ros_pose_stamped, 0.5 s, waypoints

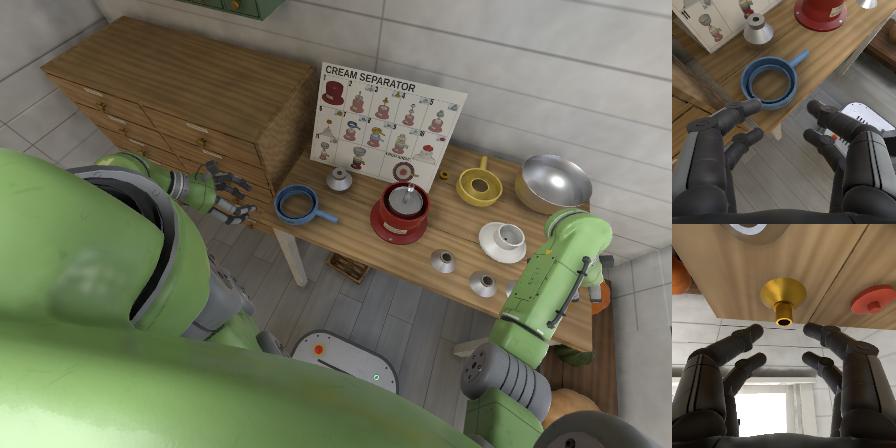R 503 -442 90, 10 -61 -79, 99 17 0, 41, tips 18 -29 146, 18 29 147, -18 29 146, -18 -29 146. L 355 393 153, 47 -49 -73, -72 -69 -1, 47, tips 18 31 147, 18 -31 147, -18 -31 147, -18 31 147. Base. Camera 92 26 736, 44 19 -88, 40 -92 0
right_pose: {position: {x: 0.5032, y: -0.4422, z: 0.0905}, orientation: {x: 0.610, y: 0.723, z: -0.210, w: 0.249}}
right_gripper: {position: 0.0415}
right_thumb: {thumb_x: 0.0184, thumb_y: -0.0289, thumb_z: 0.1464}
right_index: {index_x: 0.0184, index_y: 0.0286, index_z: 0.1465}
right_middle: {middle_x: -0.0184, middle_y: 0.0288, middle_z: 0.1465}
right_ring: {ring_x: -0.0184, ring_y: -0.0290, ring_z: 0.1465}
left_pose: {position: {x: 0.3549, y: 0.3927, z: 0.1529}, orientation: {x: 0.854, y: -0.368, z: 0.339, w: 0.142}}
left_gripper: {position: 0.0468}
left_thumb: {thumb_x: 0.0184, thumb_y: 0.0315, thumb_z: 0.1467}
left_index: {index_x: 0.0184, index_y: -0.0313, index_z: 0.1466}
left_middle: {middle_x: -0.0184, middle_y: -0.0313, middle_z: 0.1466}
left_ring: {ring_x: -0.0184, ring_y: 0.0313, ring_z: 0.1466}
base: {forward: 0.0000, left: 0.0000, turn_left: 0.000}

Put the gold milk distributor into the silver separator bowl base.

right_pose: {position: {x: 0.5088, y: -0.4714, z: 0.0513}, orientation: {x: 0.610, y: 0.723, z: -0.210, w: 0.248}}
right_gripper: {position: 0.0419}
right_thumb: {thumb_x: 0.0184, thumb_y: -0.0290, thumb_z: 0.1464}
right_index: {index_x: 0.0184, index_y: 0.0292, index_z: 0.1465}
right_middle: {middle_x: -0.0184, middle_y: 0.0283, middle_z: 0.1463}
right_ring: {ring_x: -0.0184, ring_y: -0.0291, ring_z: 0.1464}
left_pose: {position: {x: 0.3550, y: 0.3928, z: 0.1528}, orientation: {x: 0.854, y: -0.368, z: 0.339, w: 0.143}}
left_gripper: {position: 0.0470}
left_thumb: {thumb_x: 0.0184, thumb_y: 0.0315, thumb_z: 0.1469}
left_index: {index_x: 0.0184, index_y: -0.0315, index_z: 0.1471}
left_middle: {middle_x: -0.0184, middle_y: -0.0315, middle_z: 0.1471}
left_ring: {ring_x: -0.0184, ring_y: 0.0315, ring_z: 0.1471}
base: {forward: 0.0000, left: 0.0002, turn_left: 0.000}
